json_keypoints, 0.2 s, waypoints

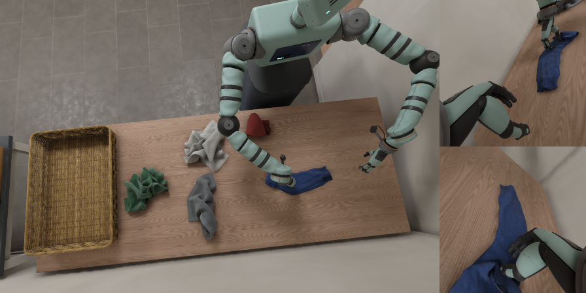R 618 -121 21, -14 -16 -98, 62 75 -21, 22, tips 13 22 104, 17 57 105, 4 57 105. L 618 214 141, -1 0 -100, -82 57 0, 45, tips 12 -10 105, 18 -68 105, 3 -68 105. Base. Camera 620 -420 1186, -19 3 -98, 22 98 -1
{"right": {"points": [634.1, -101.2, 138.4, 604.8, -136.4, 25.6, 630.8, -105.1, 16.7], "thumb": [12.8, 22.4, 104.0], "index": [17.4, 56.7, 105.0], "middle": [3.7, 56.5, 104.9]}, "left": {"points": [618.8, 214.3, 260.7, 591.5, 232.7, 140.8, 644.9, 195.5, 140.6], "thumb": [12.1, -10.4, 104.5], "index": [17.9, -68.3, 105.5], "middle": [3.0, -67.9, 105.5]}, "base": [0.0, 0.0, 0.000]}

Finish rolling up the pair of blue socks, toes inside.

{"right": {"points": [633.5, -102.2, 146.9, 604.9, -136.5, 33.6, 631.3, -105.3, 25.2], "thumb": [13.0, 21.6, 104.3], "index": [17.4, 57.1, 105.4], "middle": [3.7, 57.3, 105.0]}, "left": {"points": [618.8, 214.2, 260.7, 591.4, 232.7, 140.9, 644.8, 195.4, 140.6], "thumb": [12.3, -10.3, 104.5], "index": [17.9, -68.5, 105.5], "middle": [3.1, -67.5, 105.4]}}
